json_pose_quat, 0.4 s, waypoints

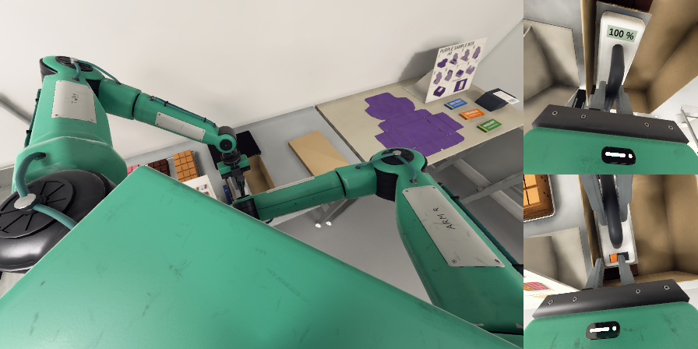R 316 216 96, 32 35 -88, 75 -67 0, 26. L 377 262 117, -23 -27 -93, 75 -66 1, 18. Base. Camera 117 34 744, 47 23 -85, 44 -90 0
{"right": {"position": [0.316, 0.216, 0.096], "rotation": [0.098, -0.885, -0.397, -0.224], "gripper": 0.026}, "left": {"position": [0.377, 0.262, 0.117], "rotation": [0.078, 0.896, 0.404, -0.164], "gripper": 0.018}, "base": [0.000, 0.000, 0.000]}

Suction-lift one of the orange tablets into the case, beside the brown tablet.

{"right": {"position": [0.317, 0.215, 0.111], "rotation": [0.099, -0.884, -0.398, -0.223]}, "left": {"position": [0.378, 0.261, 0.132], "rotation": [0.078, 0.895, 0.407, -0.165], "gripper": 0.000}}
